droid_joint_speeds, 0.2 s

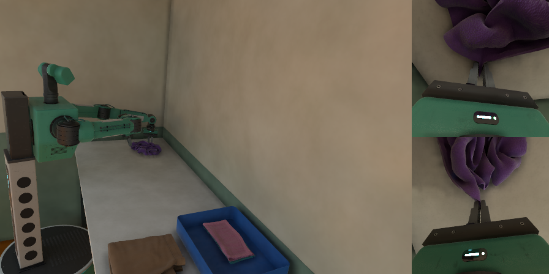R joints 87 -9 -101 69 -104 80 85, 612 177 60, 25 -5 -97, -7 -100 3, 4. L joints 80 13 -89 28 87 -81 -106, 820 247 12, 0 -1 -100, -85 52 0, 12. Torso joints 593. Base. Camera -308 -1761 889, 62 72 -32, 78 -62 11

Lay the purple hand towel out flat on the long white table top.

[0.06, 0.02, 0.01, 0.06, 0.02, 0.04, -0.07, 0.95, 0.07, 0.14, 0.00, 0.32, -0.05, -0.04, 0.21, 0.94, 0.000, 0.000, 0.000, 0.00]
